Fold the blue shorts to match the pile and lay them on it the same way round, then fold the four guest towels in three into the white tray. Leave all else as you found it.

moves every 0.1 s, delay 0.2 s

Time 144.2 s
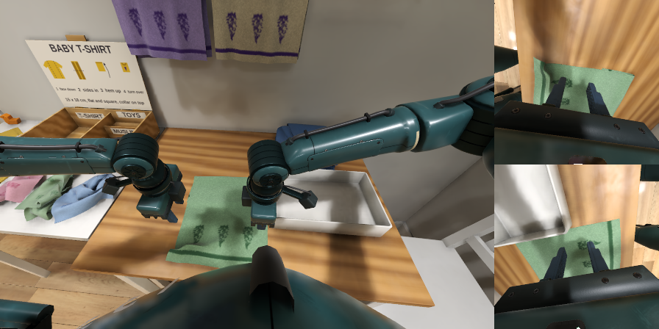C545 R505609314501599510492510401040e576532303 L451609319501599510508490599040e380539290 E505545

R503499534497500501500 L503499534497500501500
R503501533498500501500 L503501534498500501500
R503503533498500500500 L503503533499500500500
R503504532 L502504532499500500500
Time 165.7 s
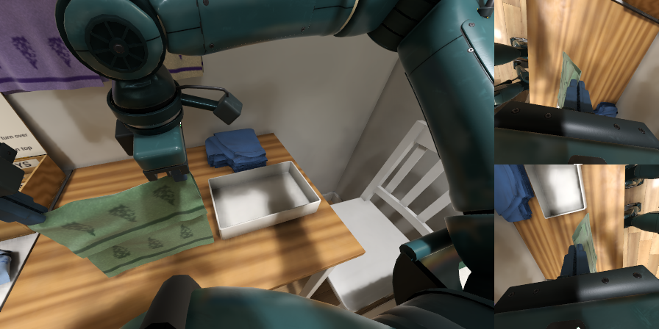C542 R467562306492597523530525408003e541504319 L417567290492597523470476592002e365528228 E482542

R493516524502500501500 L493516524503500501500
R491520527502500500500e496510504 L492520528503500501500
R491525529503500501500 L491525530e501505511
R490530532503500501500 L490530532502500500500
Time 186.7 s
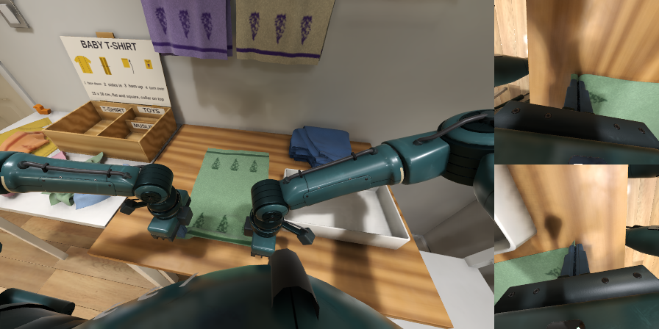C545 R506629299500600500483500401002e574543299 L451629309500600500517500599002e381549293 E510545

hold
R500500498500500500516 L500500498500500500516
R500500497500500500534 L499500497500500500534
R500499497 L499499497
R499497499499500500538 L500497499500500500526
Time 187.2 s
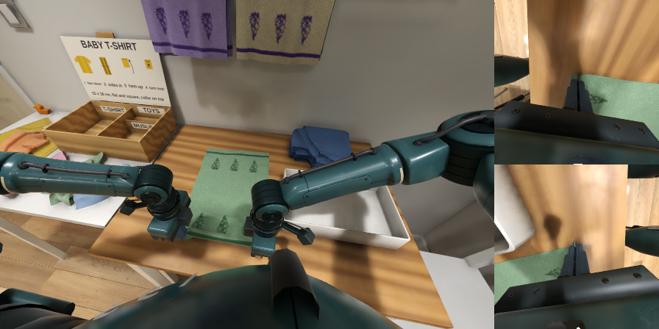C545 R506629299500600500483500401002e574543299 L451629308500600500517500599009e381549293 E510545

R500490502 L501490502
R501482505500500500540 L501482505500500500512
R501475509 L502476509
R502474512e505483498 L502474512
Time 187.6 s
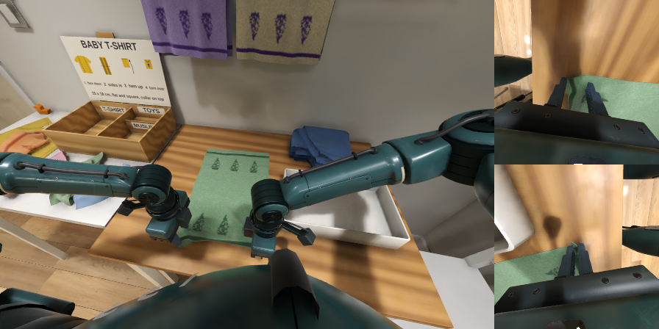C545 R506626299500600500483500401018e575541299 L451626308500600500517500599043e380548292 E510545

R503479516e504485498 L502479516
R503486519500500500505 L503485519
R504490524 L505490524e510493511
R505491528 L506492529500500500503
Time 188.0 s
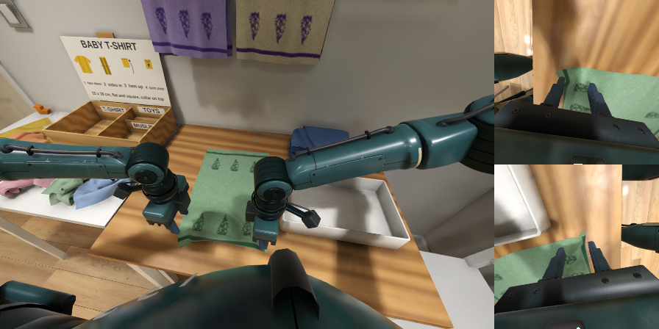C545 R507616304500600500483500401045e577535298 L452616314500600500517500599044e381544294 E510545

R506493533 L506494533
R505496533 L506496533
R503499523 L504498523
R501500508
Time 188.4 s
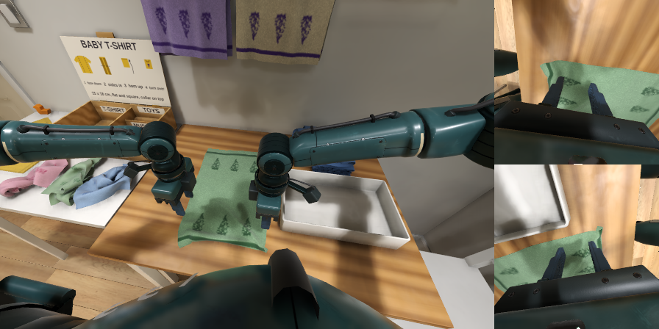C545 R509613317500600500483500401045e578535298 L454613326500600500517500599047e386543299 E510545

hold
L500500499500500500500
hold
hold
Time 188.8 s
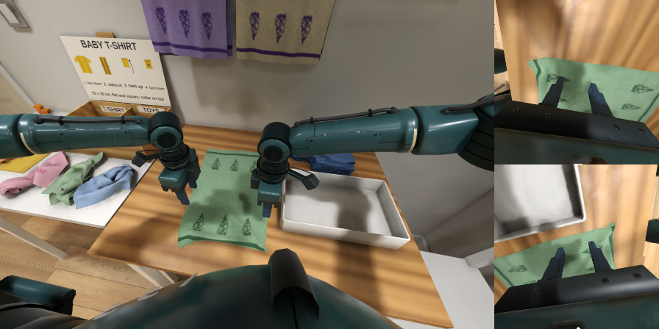C545 R509612320500600500483500401045e577536298 L455613330500600500517500599047e387543300 E510545

R501502519500499500500 L501501517
R501503538e488505504 L501503535500499500500
R502505546499499500500e484507505 L502505542500498500500
R501506542499498500500e482508505 L502505539
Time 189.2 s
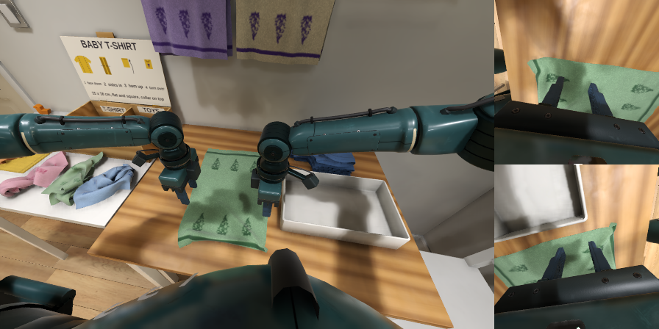C545 R509613326500600500484500401045e575537299 L455613335500600500516500599047e389543303 E510545

R501506539500498500500 L502505536500499500500
R501507536501498500500 L501506534500498500500
R501508533 L501507531
R501507529501499500500 L502508527501498500500
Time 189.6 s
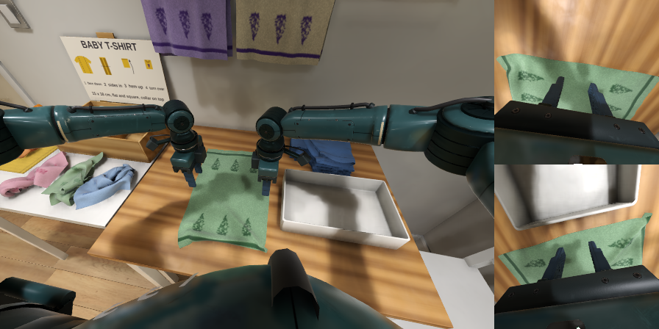C545 R510615343500600499486499401045e567541301 L456615350500600499514501599047e397545308 E510545

R501508525500498500500 L502509523
R501509521500498500500 L501509520501499501500e514502508
R501510516 L501509516501498501500e513501507
R501509512501499500500 L501509512500498500500
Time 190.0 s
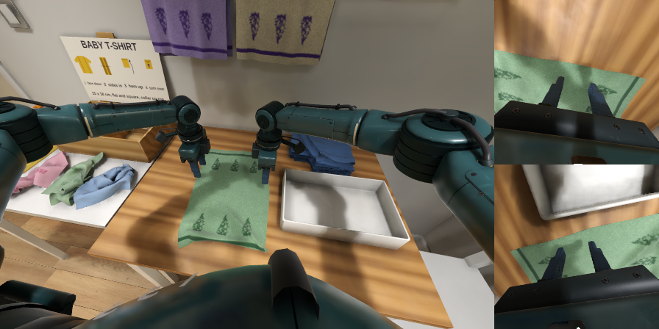C545 R511619355500600499488499401045e559547302 L456619361500600500512500599047e403547312 E510545

R501510508 L501510507
R500512506 L501512505
R501512504 L501513505
R501513503 L501515504
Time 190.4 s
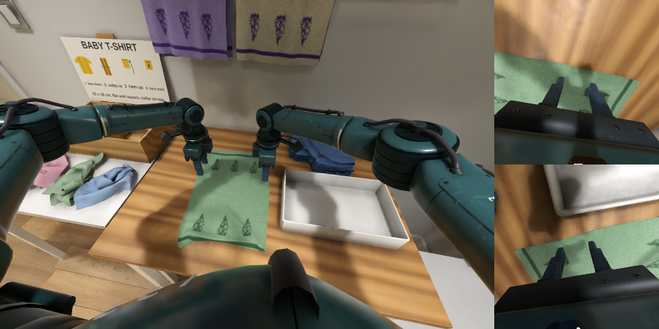C545 R511623359500600500490500401045e554550302 L457623366500600499510501600047e407549313 E510545

R500514502 L500515502
R500514502 L501515501
R500509501 L500510501
hold
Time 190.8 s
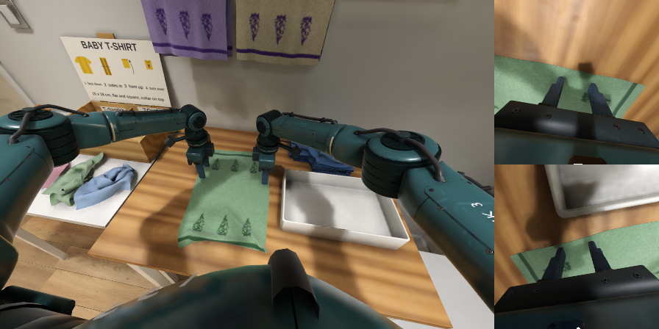C545 R511629361500600500490500401045e551554301 L457629367500600500510500600047e409552314 E510545

L500503500500500500497
R500503500
hold
hold
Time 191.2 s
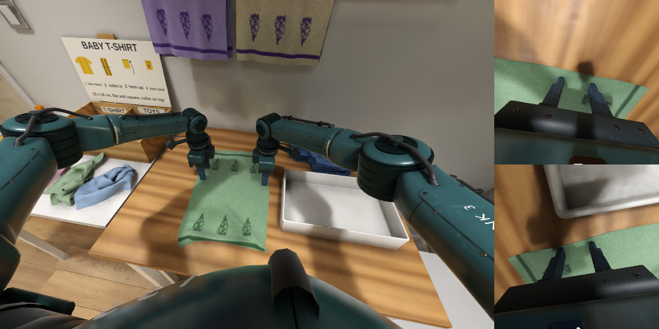C545 R511630361500600501490501401045e551555301 L457630368500600500510500600044e409553314 E510545

hold
R500503500499499500493 L499503500500500500494
hold
hold
hold
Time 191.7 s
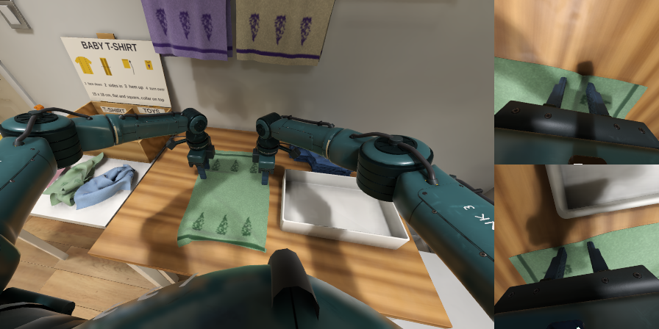C545 R511630362500600500490500400038e551555301 L457630368500600500510500600038e409553314 E510545

R500503499500500500494 L499503500500500500494
hold
hold
hold
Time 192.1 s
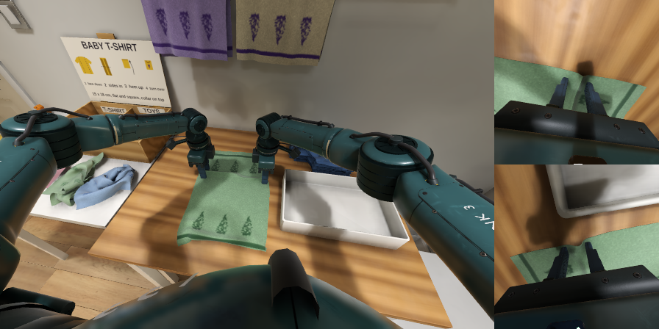C545 R511630361500600501490501400033e551554301 L457630368500600500510500600033e409553314 E510545

R500503500499500500494 L499503500500500500494
hold
hold
hold
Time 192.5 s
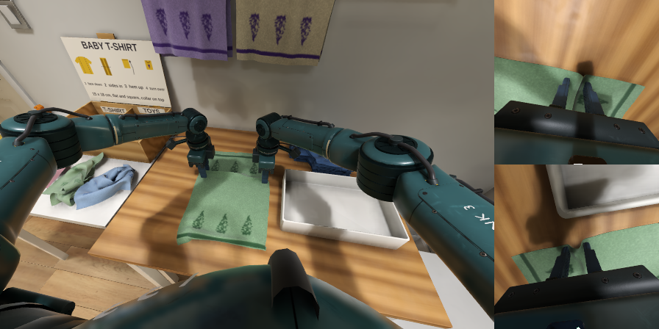C545 R511630362500600500491500400027e551555301 L457630368500600500510500599027e409553314 E510545

R500503499500501500494 L500503500499500500493
hold
L499503500500500500500
hold
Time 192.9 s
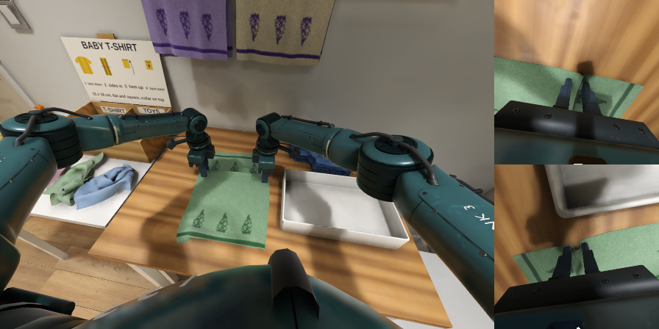C545 R511630361500600501490501401021e551555301 L457630368500600500510500600020e409553314 E510545

R500503500499500500493 L499503500500500500494
hold
hold
hold
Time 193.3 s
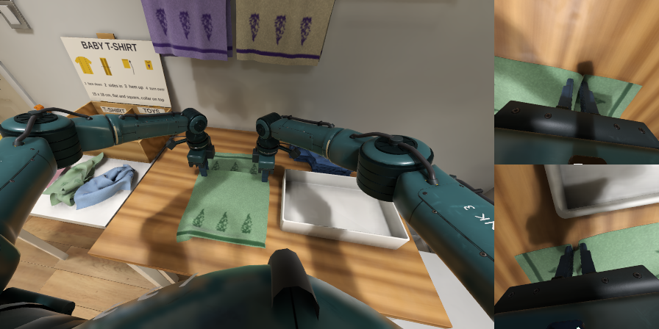C545 R511630361500600500490500401015e551555301 L457630368500600500510500600014e409553314 E510545

R500503500500500500493 L500503500500500500493
R500503500500500500493 L500503500500500500493
R501503500500500500494
R501503500500500500494 L499503499
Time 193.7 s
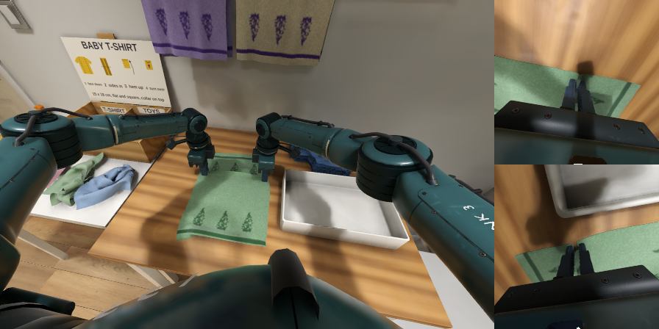C545 R511630361500600500490500401011e551555301 L457630368500600501510499600006e409553314 E510545

R501503500500500500495
R500503500500500500495
R500503500500500499495
hold
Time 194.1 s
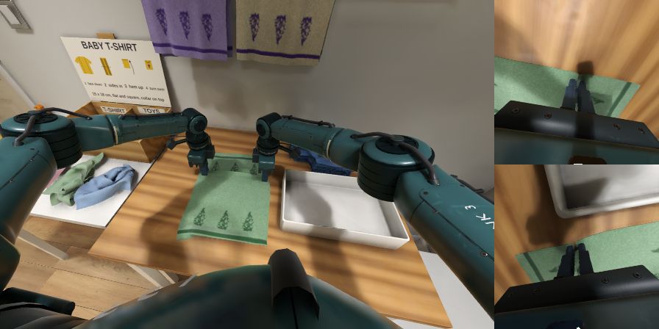C545 R511630361499600500490500400010e551555301 L457630368500600501510499599006e409553314 E510545

hold
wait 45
R501502500 L499502499
R500500500500501500500 L499500499499501500500
R500498500 L500497499
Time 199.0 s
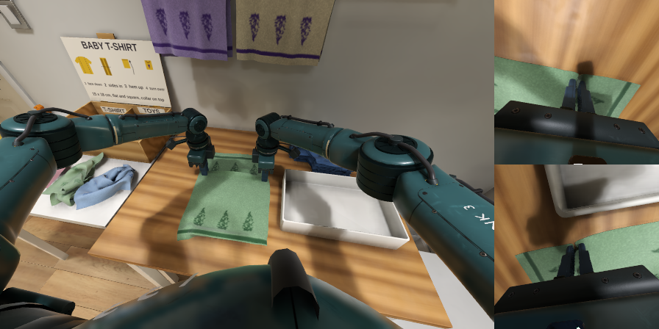C545 R511630361500600500490500400010e551554301 L457630368500600501510499599006e409553314 E510545

R500494500500501500500 L500494500500501500495
R500488499501501500500 L500486499501500500500
R500480497502501500500 L499479498502500500500
R500469496503500500500e519475502 L500470496503500499500
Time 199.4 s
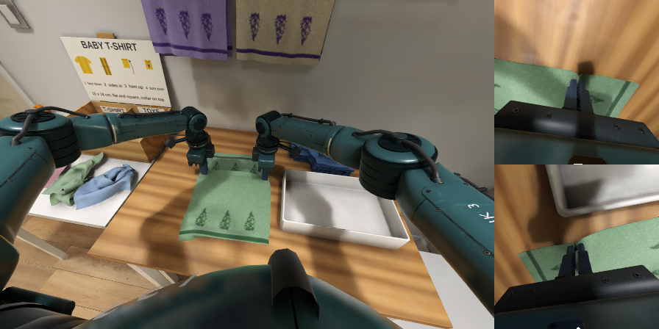C545 R511627361500600501489501401003e553553301 L457627367500600501511499599002e408551313 E510545

R500462494503500500500e518470503 L499463494504500499500e486480495
R500458492503500500500 L499458492503500500500e486477494
R500457492503500499500 L499457492503501500500e487479494
R500457492505501499500 L500457492505501500500e487481492
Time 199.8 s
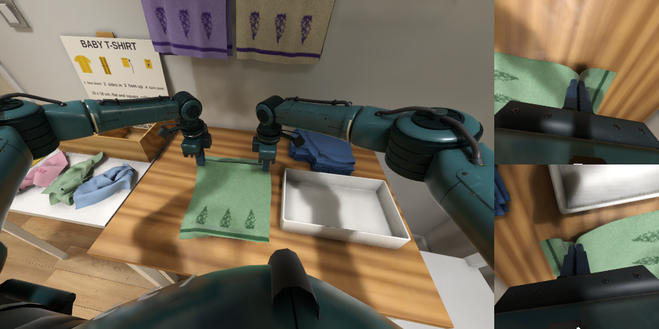C545 R511612358500600506489506401003e561541302 L457612365501600506511494599002e402543311 E510545

R500457492507501499500 L500458492507500499500e485482490
R501455491508501499500 L501455492508500499500
R501454491508500499500 L501453491508501499500
R502454491507500499500 L502454491508501499500
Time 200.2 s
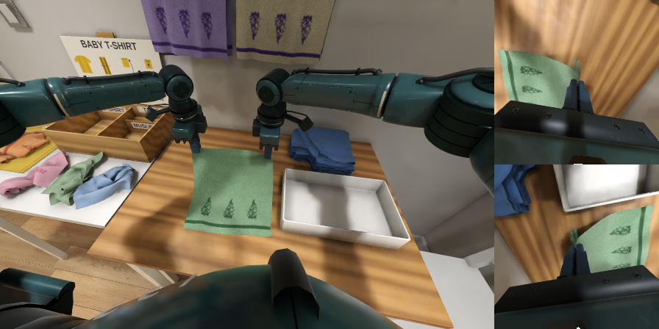C545 R511593355502599515487515402003e568528300 L457594361502599515512485598002e396535307 E510545

R503453491508500499500e511470490 L503454492508501499500
R504456492508501499500e510471489 L503457494508500499500
R504458493508501499500e509474488 L504458496508500499500
R506461495507501499500e508478489 L506461497507501499500
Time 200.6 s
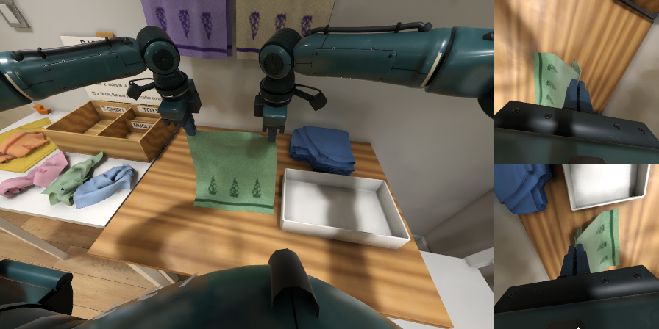C545 R512574351503596527487527405003e573516296 L458574358504596527513473595002e392529304 E510545

R508461496507501498500e508479488 L509461499507501499500
R511460496507501498500e509479487 L512460499508501499500
R514462496507501499500e511481486 L514461499508501499500
R517464496507501499500 L516464499507502499500
